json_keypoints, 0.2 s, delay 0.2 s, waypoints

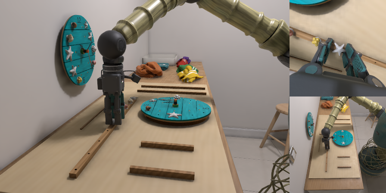R 829 -7 42, 0 0 -100, 16 99 0, 42. Base. Camera 775 709 317, -6 -96 -28, -100 6 -1
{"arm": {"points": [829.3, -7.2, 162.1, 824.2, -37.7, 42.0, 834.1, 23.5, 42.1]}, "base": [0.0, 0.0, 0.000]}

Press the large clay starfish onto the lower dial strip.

{"arm": {"points": [829.6, -7.7, 165.7, 826.4, -26.1, 45.6, 832.4, 11.3, 45.7]}, "base": [0.0, 0.0, -0.001]}
